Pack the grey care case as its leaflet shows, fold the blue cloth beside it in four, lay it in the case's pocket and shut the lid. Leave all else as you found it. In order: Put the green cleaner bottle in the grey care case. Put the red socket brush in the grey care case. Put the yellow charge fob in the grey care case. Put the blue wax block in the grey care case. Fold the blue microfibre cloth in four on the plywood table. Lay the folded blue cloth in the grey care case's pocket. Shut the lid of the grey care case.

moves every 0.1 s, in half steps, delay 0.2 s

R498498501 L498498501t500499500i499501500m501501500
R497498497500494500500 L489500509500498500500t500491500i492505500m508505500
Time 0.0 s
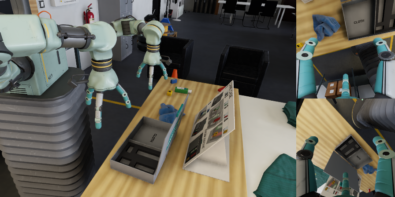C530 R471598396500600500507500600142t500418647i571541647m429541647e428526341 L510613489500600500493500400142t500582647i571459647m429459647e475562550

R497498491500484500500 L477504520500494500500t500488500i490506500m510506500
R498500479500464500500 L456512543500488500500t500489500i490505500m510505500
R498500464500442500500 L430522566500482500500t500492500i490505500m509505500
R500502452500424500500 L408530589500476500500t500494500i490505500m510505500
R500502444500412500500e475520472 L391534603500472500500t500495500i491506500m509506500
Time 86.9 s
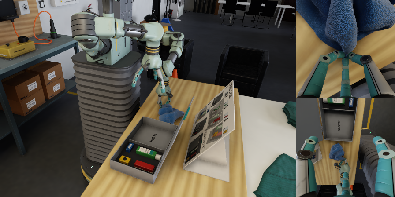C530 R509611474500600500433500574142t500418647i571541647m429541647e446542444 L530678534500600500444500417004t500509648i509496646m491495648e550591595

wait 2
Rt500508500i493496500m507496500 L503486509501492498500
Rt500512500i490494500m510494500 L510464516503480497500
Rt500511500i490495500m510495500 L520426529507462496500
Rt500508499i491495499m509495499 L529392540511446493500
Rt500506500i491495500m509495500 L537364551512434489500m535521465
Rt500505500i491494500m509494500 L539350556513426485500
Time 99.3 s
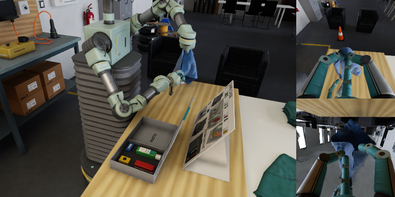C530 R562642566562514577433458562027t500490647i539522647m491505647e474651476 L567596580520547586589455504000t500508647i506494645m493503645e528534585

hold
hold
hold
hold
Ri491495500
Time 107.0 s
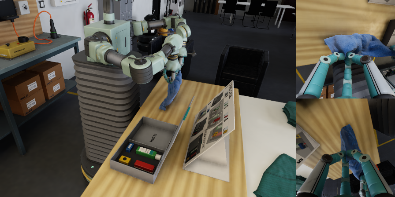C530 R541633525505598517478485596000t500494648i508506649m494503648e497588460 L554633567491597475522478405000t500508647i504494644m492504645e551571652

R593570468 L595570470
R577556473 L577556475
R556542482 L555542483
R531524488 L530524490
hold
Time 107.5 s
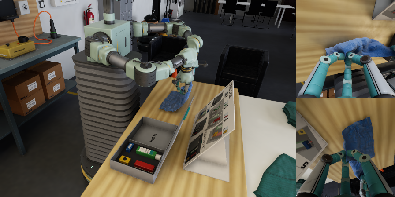C530 R559646519505598517478485596000t500494648i508506649m494503648e501594465 L573647561491597475522478405000t500508647i504494644m492504645e554580642

R502500499
hold
hold
hold
hold
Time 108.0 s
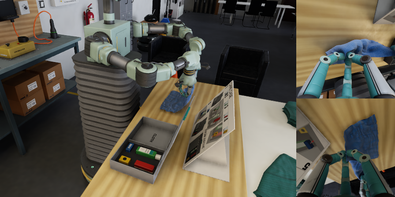C530 R562649518505598517478485596000t500494648i508506649m494503648e502596467 L576649560492597475522478405000t500508647i504494644m492504645e555582640

hold
R498496501
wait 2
R493500502498502499500 L495500503501510498500
R488504507 L491504508499522496500
R478510512495506496500 L483510516497544491500
R468516517494508494500 L477514522494562486500
R460520521492510491500 L470520529493578483500
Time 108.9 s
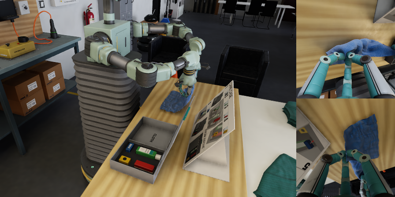C530 R562649518506599516479486597000t500494648i508506649m494503648e502596467 L575649560492597476518478404000t500508647i504494644m492504645e555582640

R453526525491510489500 L463524531493582481500
R443530529488510486500 L454530534495574484500
R436538531484508483500 L444536533495558488500
R425546534479506479500 L433544534496536493500
R421552534476506476500 L425552534
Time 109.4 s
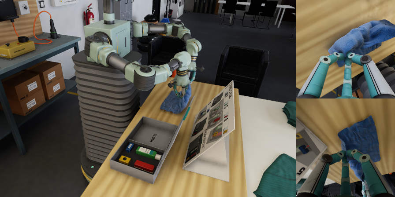C530 R555653522512599510484492598000t500494648i508506649m494503648e500599465 L570654565491597476471474408001t500508647i504493644m492504645e554583645

R418562536475504473500e510516516 L422560535
R421568534473504471500e523500526 L424568531500502500500
R432572530477502472500e536484540 L434572526
R442574524480502477500e553456560 L444574520
R459564517486502483500e553446560 L460564515
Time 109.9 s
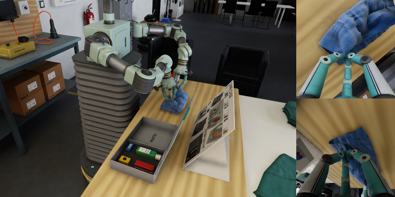C530 R541665528528596494488510599000t500494648i508506649m494503648e500603466 L557664572490597476456474414001t500508647i504493644m492504645e552589653

R470550508490502491500e544450553 L472550510
R483532501e527468535 L484532505
hold
R494504498500500500500
L496498499
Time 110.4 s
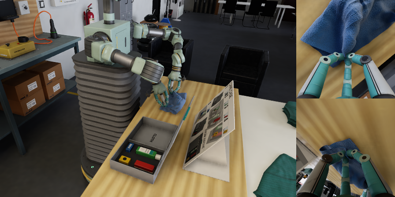C530 R534676531539591484491521597000t500494648i508506649m494503648e509595477 L549677575490597476456474414001t500508647i504493644m492504645e550597655

hold
hold
R496496501498496499500 L499496504
R494496500496492501500 L500496508
R489496501493486502500 L500496515
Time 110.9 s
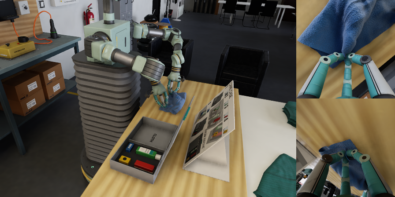C530 R533677531539591484491521597000t500494648i508506649m494503648e510594477 L549677575490597476456474414001t500508647i504493644m492504645e550597655

R485496500493482504500 L500496521
R485498502493482502500 L500498521
R487500500493486502500 L501498517
R492500500496490501500 L499500510
hold
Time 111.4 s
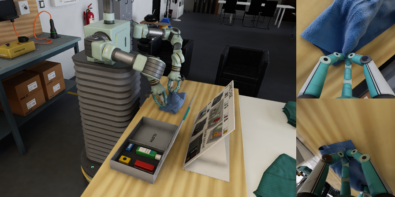C530 R532677531539591484481525595000t500494648i508506649m494503648e510593478 L549677578490597476456474414001t500508647i504493644m492504645e549597658

hold
hold
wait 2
Rt500503494i491494493m507497493
Rt500490498i500499498m492505500
Rt500490498
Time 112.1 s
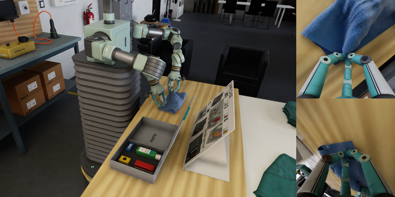C530 R531677531539591484478526594000t500494647i508506649m494503648e511592479 L549677579490597476456474414001t500508647i504493644m492504645e549597659

Rt500486500m492506500
Rt500483501m494504500
Rt500481502
Rt500480501
Rt500485500m499501500
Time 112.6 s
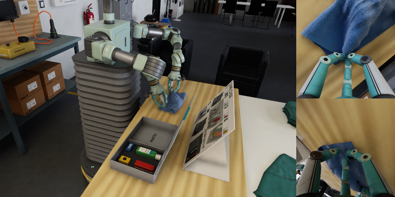C530 R531677531539591484478526594019t500474646i508505647m485508647e511592479 L549677579490597476456474414001t500508647i504493644m492504645e549597659

hold
Rt500496500
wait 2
R495492503 Lt500474481i474519475m529512474
R491486503 Lt500495493i494508492m510501491
R486472506 Lt500515499i519493502m484486501
